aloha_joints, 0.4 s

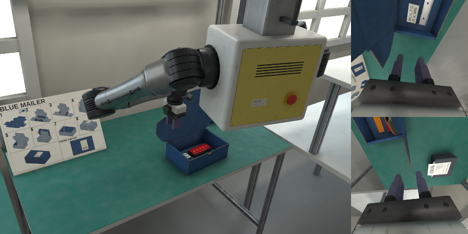R joints 91 36 -118 102 85 -63 -40, 499 -176 1069, 0 0 -100, 95 30 0, 31. L joints 48 40 -79 127 54 -95 10, 337 130 1031, 0 0 -100, -95 -30 0, 30. Torso joints 541. Base. Camera -767 589 1733, 80 -34 -49, -35 -93 7
[0.829, 0.692, -1.387, 2.218, 0.935, -1.657, 0.177, 0.32, 1.590, 0.628, -2.056, 1.785, 1.480, -1.101, -0.701, 0.33, 0.541, 0.000, 0.000, 0.000]

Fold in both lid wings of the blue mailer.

[0.903, 0.775, -1.308, 2.163, 1.070, -1.643, 0.039, 0.32, 1.569, 0.579, -2.052, 1.773, 1.469, -1.105, -0.657, 0.33, 0.545, 0.000, 0.000, 0.000]
